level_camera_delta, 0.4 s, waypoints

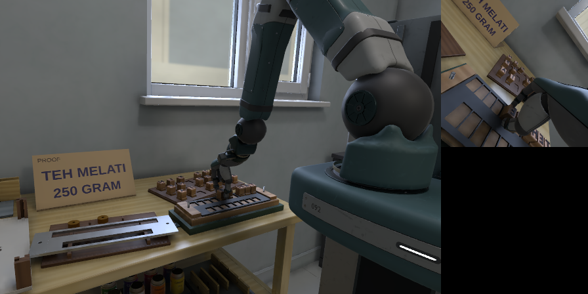R 20 304 823, 6 100 6, -56 -1 83, 16, tips 15 25 124, 16 68 125, 6 44 66. Base. Camera 365, 1 20 98, 100 -5 0

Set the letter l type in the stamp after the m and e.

R475467486500493500502t500499500i500501500m500500506 B500500500
